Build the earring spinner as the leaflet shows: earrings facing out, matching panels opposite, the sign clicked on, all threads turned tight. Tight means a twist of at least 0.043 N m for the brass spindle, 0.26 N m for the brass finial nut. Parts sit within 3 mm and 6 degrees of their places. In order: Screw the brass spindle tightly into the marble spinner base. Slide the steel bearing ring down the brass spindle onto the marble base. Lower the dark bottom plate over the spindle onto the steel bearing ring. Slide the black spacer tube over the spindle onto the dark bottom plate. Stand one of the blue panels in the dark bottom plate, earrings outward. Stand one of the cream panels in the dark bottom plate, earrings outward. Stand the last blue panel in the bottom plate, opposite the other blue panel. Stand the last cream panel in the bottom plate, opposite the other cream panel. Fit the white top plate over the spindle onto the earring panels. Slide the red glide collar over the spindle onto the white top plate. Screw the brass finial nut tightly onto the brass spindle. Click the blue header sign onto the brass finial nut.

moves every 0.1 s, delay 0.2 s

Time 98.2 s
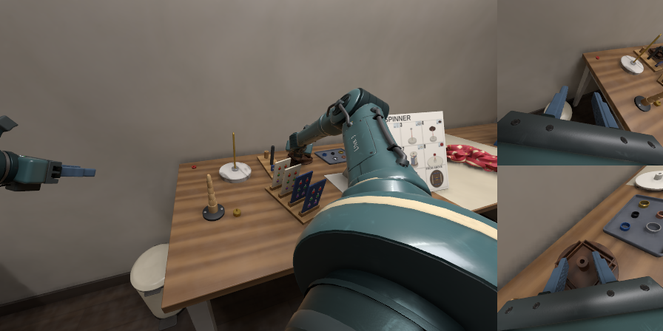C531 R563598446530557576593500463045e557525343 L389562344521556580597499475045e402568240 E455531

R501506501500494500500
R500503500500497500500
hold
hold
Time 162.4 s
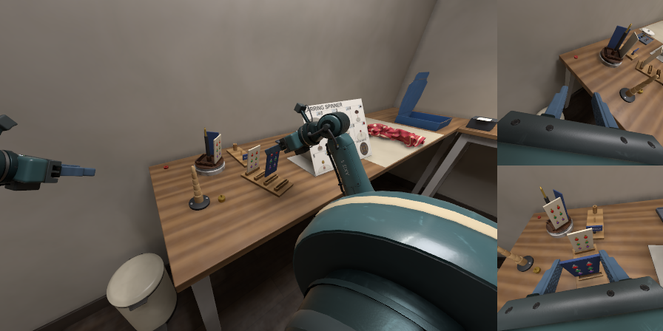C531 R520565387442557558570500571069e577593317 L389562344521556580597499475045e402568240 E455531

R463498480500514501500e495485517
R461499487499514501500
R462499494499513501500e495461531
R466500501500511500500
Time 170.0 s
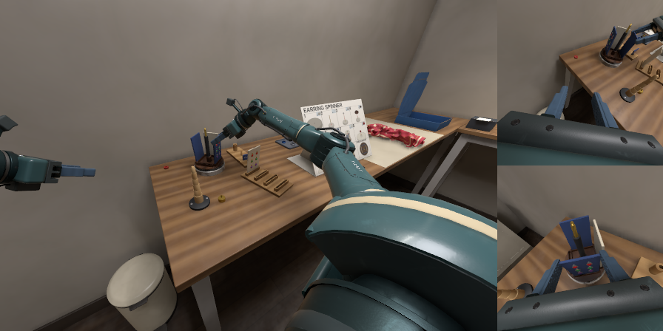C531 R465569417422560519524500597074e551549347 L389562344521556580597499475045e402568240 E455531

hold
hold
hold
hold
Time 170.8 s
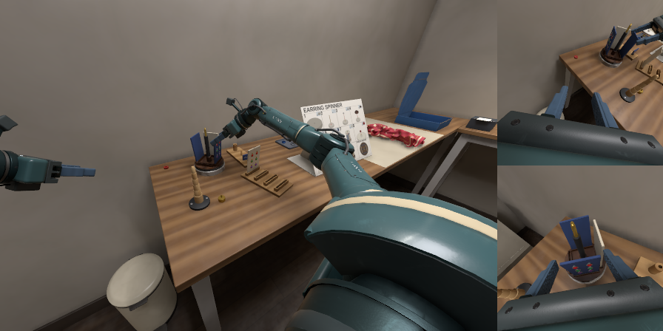C531 R465569417422560519524500597084e551550347 L389562344521556580597499475045e402568240 E455531

Re494514499
Re493513499
Re492514498
Re491513499
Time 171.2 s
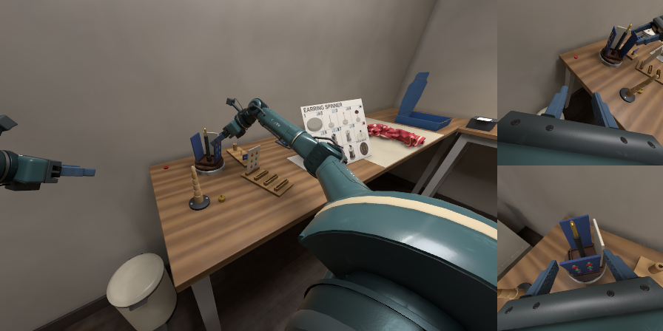C531 R465569417422560519524500597084e548556347 L389562344521556580597499475045e402568240 E455531

Re489513499
Re489512498
hold
hold
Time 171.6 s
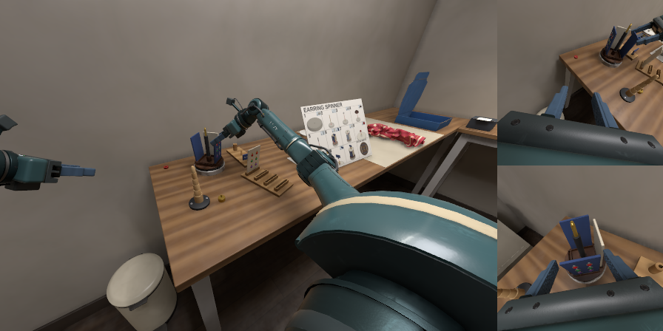C531 R465569417422560519524500597084e544562347 L389562344521556580597499475045e402568240 E455531

hold
R502498500
R505496499
R509492498
R514490496500501500500
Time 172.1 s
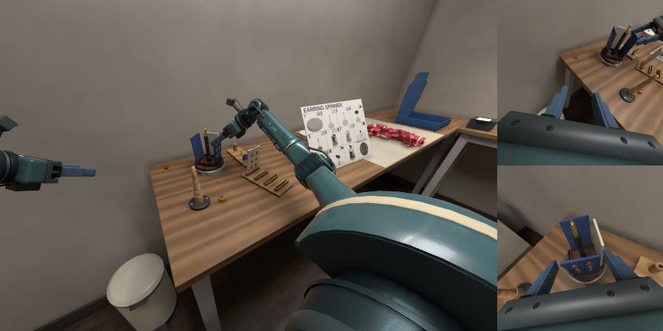C531 R466569417422560519524500597084e543563346 L389562344521556580597499475045e402568240 E455531

R520489494500503500500
R524491493500505501503e526505494
R529493492500508501500
R532497491500511501500
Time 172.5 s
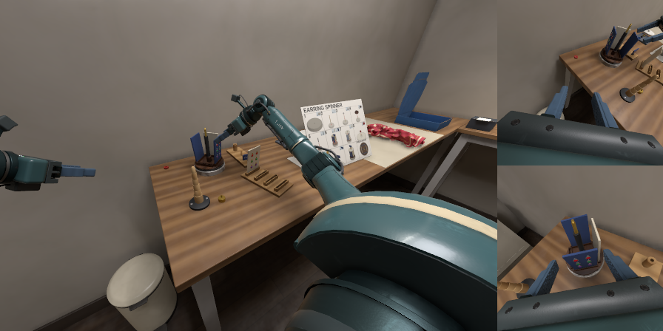C531 R472565416423560521526500597084e549563346 L389562344521556580597499475045e402568240 E455531

R536500489500514501500
R537502487500515501500
R532502488501513501500e552470476
R526502490500511501500e546449476
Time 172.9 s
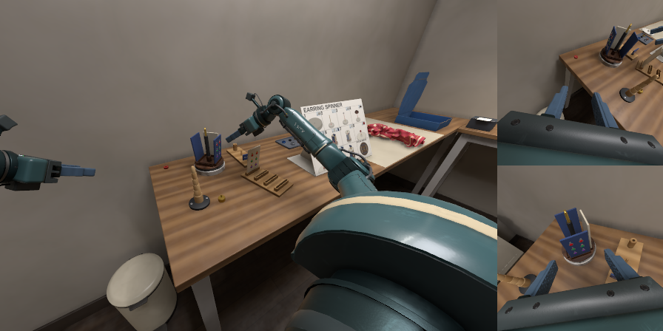C531 R486563412427559534541500591087e567563340 L389562344521556580597499475045e402568240 E455531

R523502491500510501500e536429475
R524502491500510500500e523425474
R526502491500511500500
R521501493500509501500
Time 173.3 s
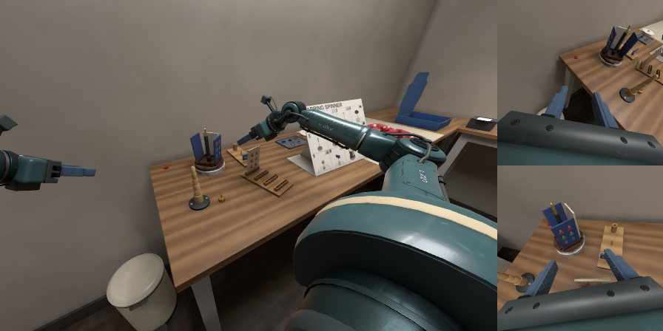C531 R497564407433558547557500582087e587542329 L389562344521556580597499475045e402568240 E455531

R514500496500506501500
R507500498
hold
hold
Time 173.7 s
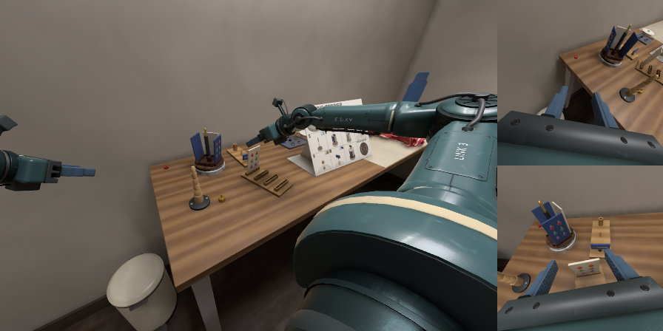C531 R506564404440557556568500573087e591523321 L389562344521556580597499475045e402568240 E455531

hold
R499504502
R497509503
R496515504
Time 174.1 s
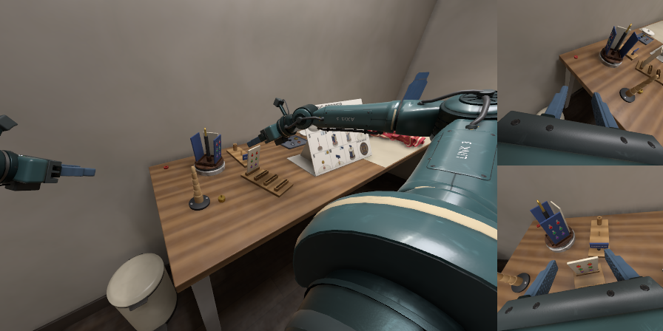C531 R507564404440557556568500573087e592522320 L389562344521556580597499475045e402568240 E455531

R495518505
R495518504
R496515504
R498510502500501500500
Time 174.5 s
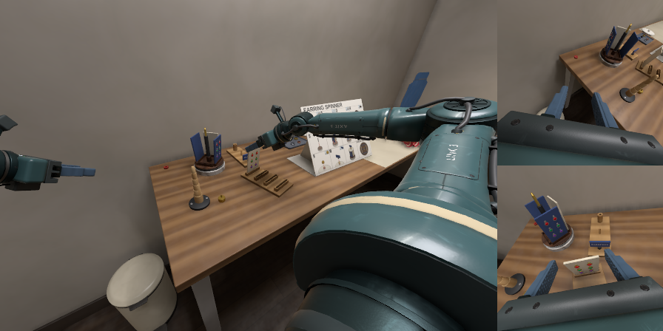C531 R505571406440557556568500573087e590525323 L389562344521556580597499475045e402568240 E455531

R499506501
R499503500
hold
hold
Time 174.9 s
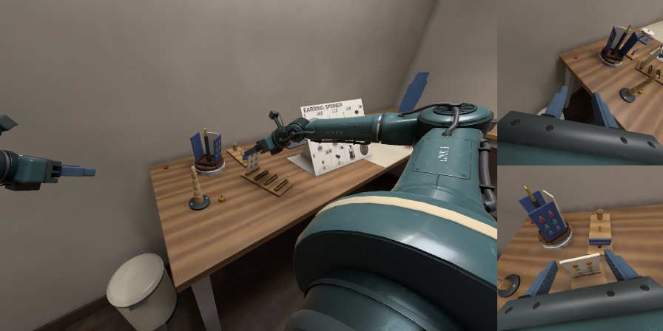C531 R504575406440557556569500573087e589528325 L389562344521556580597499475045e402568240 E455531

R500500500500500500460
R500500500500500500460
R500500500500500500460
R500500500500500500460
R500500500500500500490
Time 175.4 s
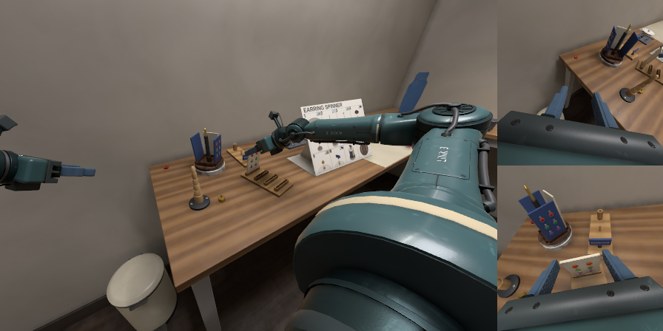C531 R504575407440557556569500573075e589528325 L389562344521556580597499475045e402568240 E455531

R500500500500500500490
R500500500500500500490
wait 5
Re503511500
Re505518500
Re504516500
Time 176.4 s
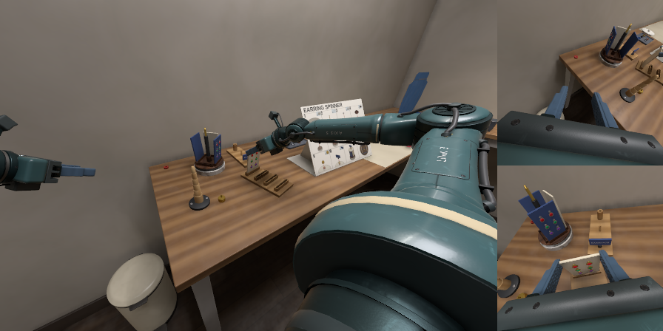C531 R504575407440557556569500573069e589528325 L389562344521556580597499475045e402568240 E455531

R499500500e502513501
Re501511501
Re502511500
hold
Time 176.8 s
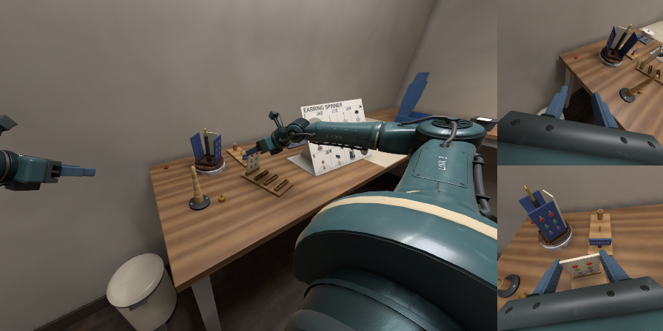C531 R504575407440557556569500573069e591535325 L389562344521556580597499475045e402568240 E455531

R499499500501499500500e501509501
Re501508500
hold
Re501506501
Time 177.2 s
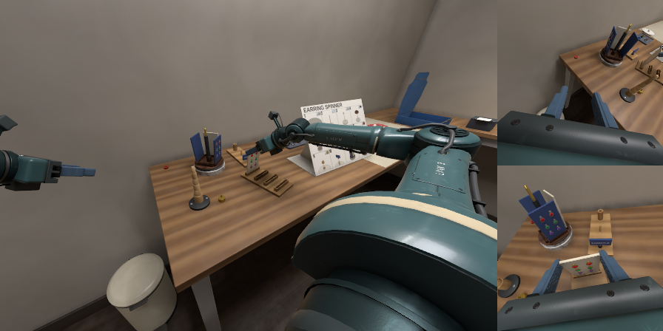C531 R504575406440557556568500573069e592539325 L389562344521556580597499475045e402568240 E455531

hold
Re500506501
hold
R499499501
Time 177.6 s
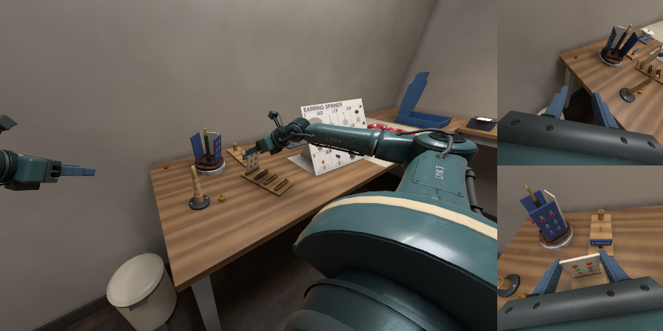C531 R504575406440557556568500573069e592541325 L389562344521556580597499475045e402568240 E455531

Re500505501 Le501500500
hold
R500499500
hold
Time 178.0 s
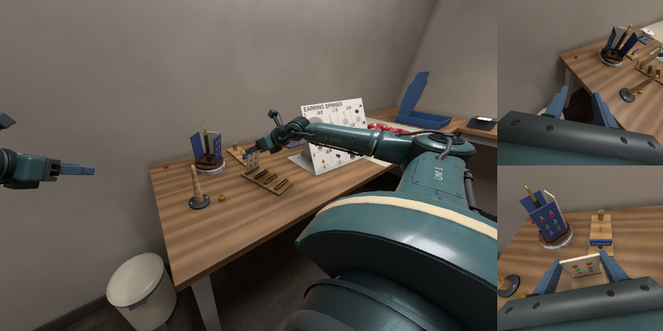C531 R504575407440557556568500573069e592543325 L389561344521556580597499475045e402568241 E455531

hold
R500497500
R500493499
R501487499
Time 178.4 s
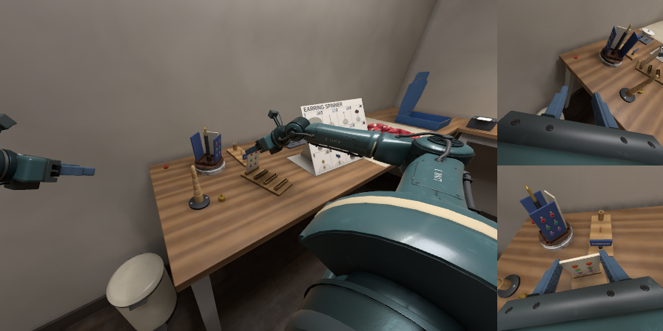C531 R504574407440557556568500573069e592543325 L389562344521556580597499475045e402568241 E455531

R501482499
R499479496500502500500
R496480492500504500500
R492484485500507500500
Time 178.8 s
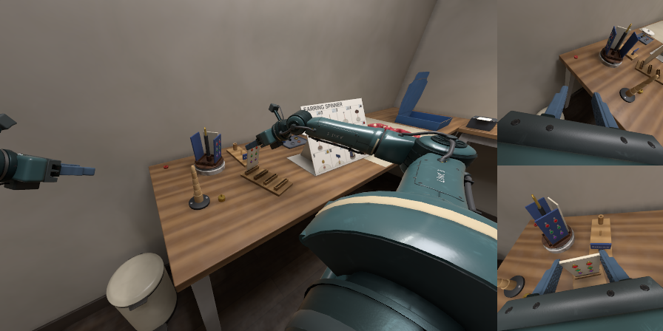C531 R504568406440557556569500573069e592543325 L389562344521556580597499475045e402568241 E455531

R487489477500510500500
R481494471500514500500
R476497470499516500500
R471499476499518500500e472506526
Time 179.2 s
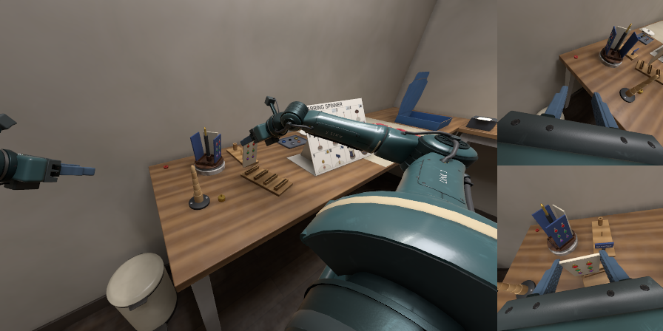C531 R500562398448557563577500563069e592543325 L389561344521556580597499475045e402568241 E455531

R466499483500518500500e459506533 Le500499499
R462499492500518501500e447506536
R459498498500518501500
R457499501500518500500
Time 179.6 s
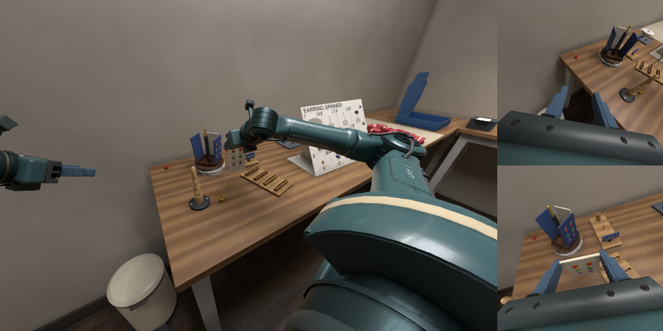C531 R486563388466558574591500541069e580546335 L389562344521556580597499475045e402568240 E455531

R458499504500518500500
R461500509500517500500
R465500515500517500500
R470500523500517500500e444487502
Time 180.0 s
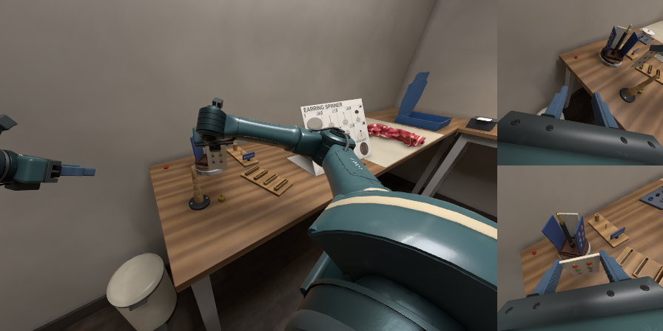C531 R468562390488558580599501515069e551548347 L389562344521556580597499475045e402568240 E455531

R475500530500517500500e451477497 Le500500499
R481498532500515500500e457481494
R485499530500512500500e462488492
R490500523500508500500e471491493
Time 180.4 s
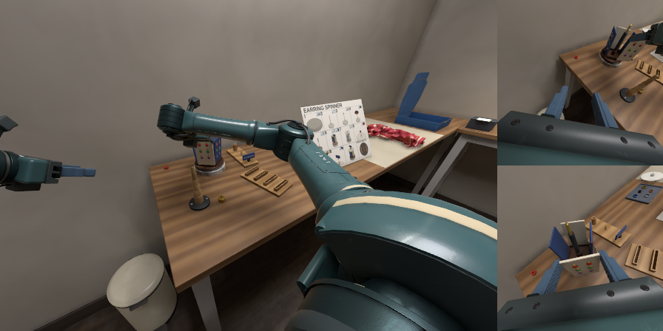C531 R455562401510559580599500488069e526543348 L389562344521556580597499475045e402568240 E455531

R494500514500505500500e481495495
R498500507e491497498
hold
R500500501500500500500
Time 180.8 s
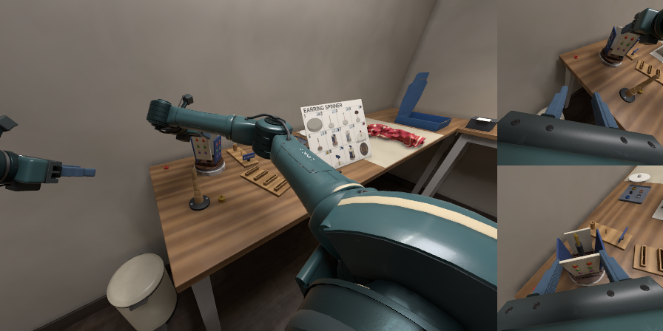C531 R451562409519559578597500476069e512540345 L389563345521556580597499475045e402569240 E455531

hold
hold
R500503500
R501505500500501501500
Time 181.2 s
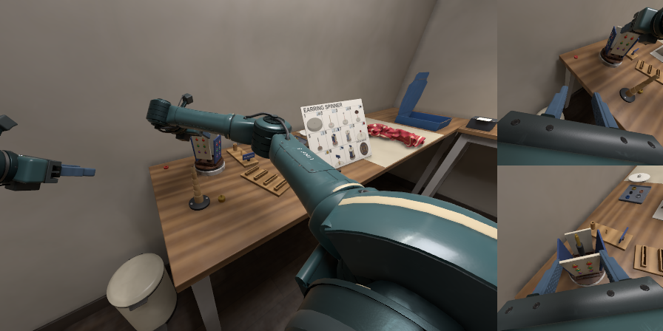C531 R451562409519559578597500476069e512538345 L389562344521556580597499475045e402568240 E455531

R501507500
R500508499499500501500
R500508499
R500507500
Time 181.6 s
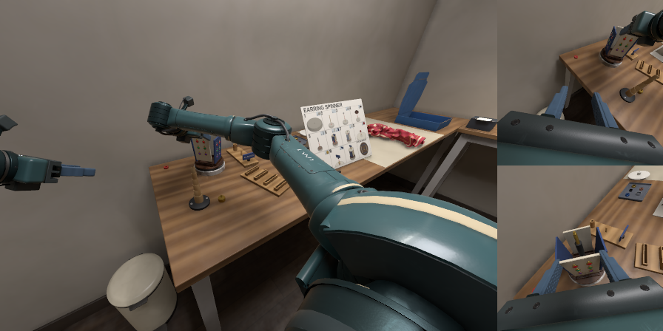C531 R452564409519559578597501475069e512539345 L389562344521556580597499475045e402568240 E455531

R500507500
R500507500
R500505500
R500504500
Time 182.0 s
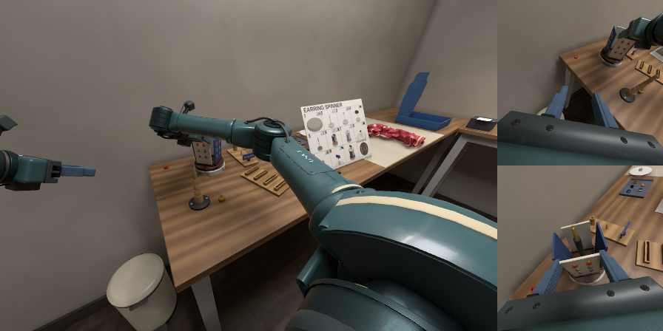C531 R451567409519560578597501476069e512541345 L389562344521556580597499475045e402568240 E455531

R500502500
R500501500
hold
hold
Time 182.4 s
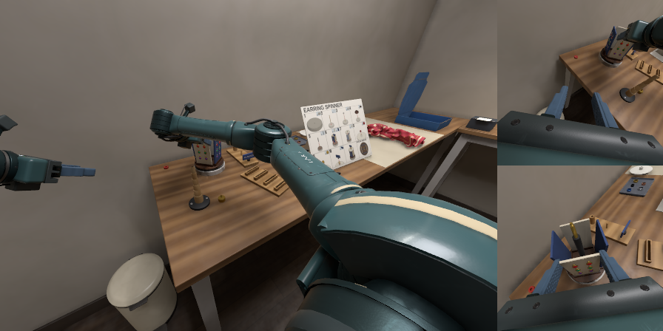C531 R451569409519560578597501476069e512542345 L389562344521556580597499475045e402568240 E455531

R501500500500499500500
R502500500500497500500
R502500500500495500500
R503500500500492500500
R504499499500489500500
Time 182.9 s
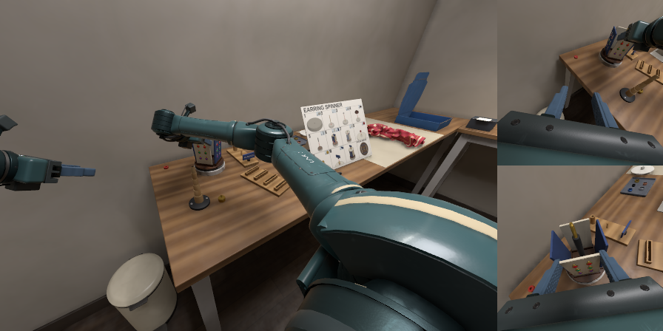C531 R452569409517560578597501478069e514542346 L389562344521556580597499475045e402568240 E455531

R506499499500486500500
R506500500500485500500
R506500500499485500500
R505500500499485500500
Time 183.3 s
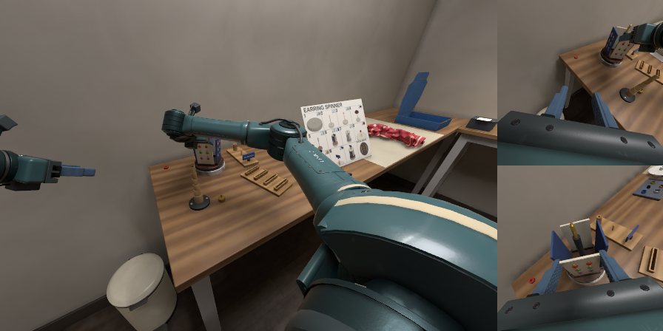C531 R454569409505560580600501493069e524542348 L389562344521556580597499475045e402568240 E455531

R505500500500486500500
R505501500500488500500
R504501500500490500500
R503500500499493499500
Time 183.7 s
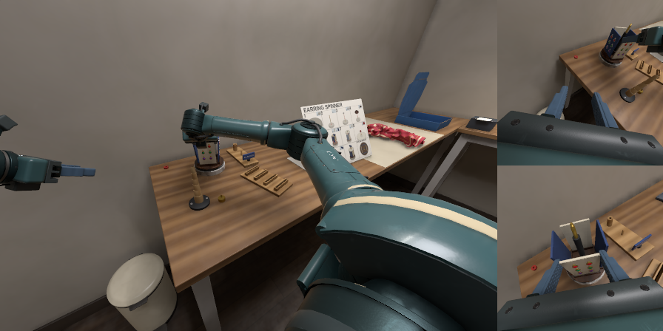C531 R456569409487560579599501516069e536543349 L389562344521556580597499475045e402568240 E455531

R502500500499496499500
hold
hold
hold
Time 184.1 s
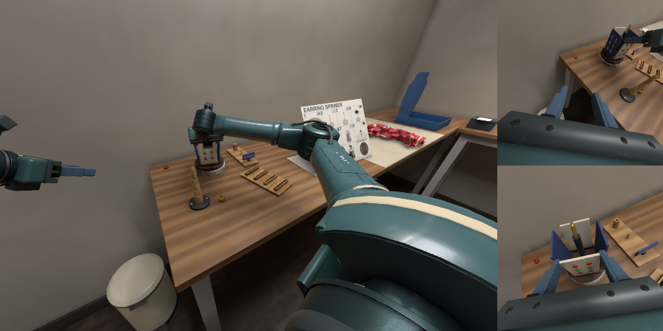C531 R457569409478560577596501527069e542544349 L389562344521556580597499475045e402568240 E455531

R500500499500500500515
hold
hold
hold
hold
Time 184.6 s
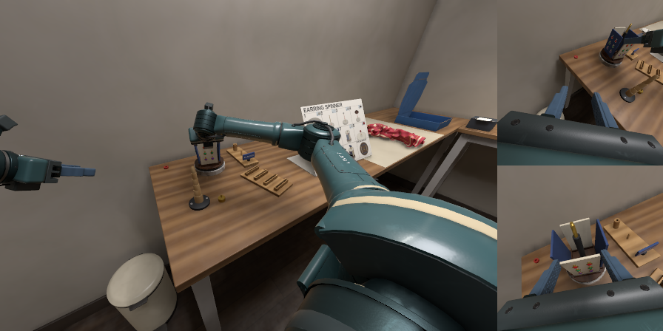C531 R457569409477559577596501528079e542544349 L389562344521556580597499475045e402568240 E455531

hold
R501498498 L501500495
R501496496 L501500488
R502493492 L502499477
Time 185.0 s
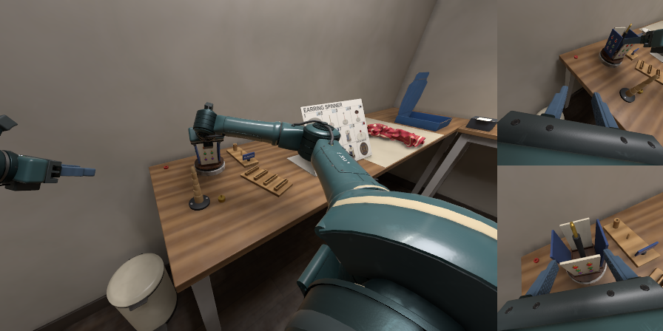C531 R457569409477560577596501527084e542544349 L389562344521556580597499475045e402568240 E455531

R504489488 L503499467
R505483486 L504499459
R504478486 L505499453
R503471489 L505499450
